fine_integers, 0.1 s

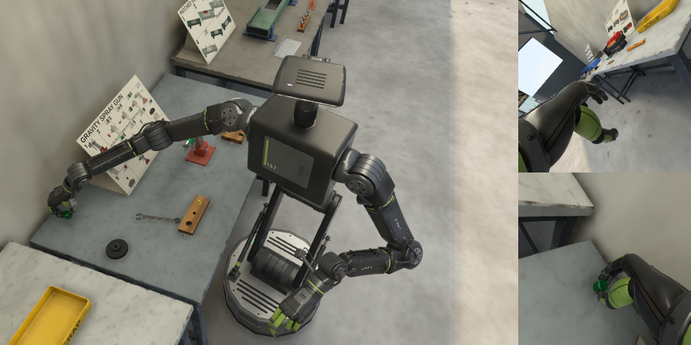R 477 -687 802, -1 1 -100, 66 -75 -1, 17, tips 15 31 124, 24 64 125, 6 62 125, -10 42 56, -22 42 51. L 435 206 926, 43 0 -90, -85 35 -40, 62, tips 15 -8 124, 24 -85 126, 7 -86 125, -10 -40 66, -21 -39 60. Base. Camera 813 284 2042, -57 -30 -77, -52 85 6
47680,-68689,80250,-29243,-11130,130,1675,1503,3096,12392,2394,6373,12499,587,6169,12498,-982,4215,5630,-2199,4186,5114,43455,20588,92638,-15746,22603,-3498,6210,1529,-835,12411,2359,-8539,12562,653,-8551,12506,-970,-4029,6633,-2145,-3898,5957,0,0,0

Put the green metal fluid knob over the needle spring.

47485,-66793,82673,-28737,-11087,-394,194,1703,4796,11792,2265,5517,12217,562,5413,12207,-986,4264,5573,-2170,4200,5106,43451,20595,92639,-15748,22600,-3514,6231,1533,-825,12410,2362,-8535,12565,643,-8566,12500,-974,-4024,6588,-2144,-3896,5948,10,2,6
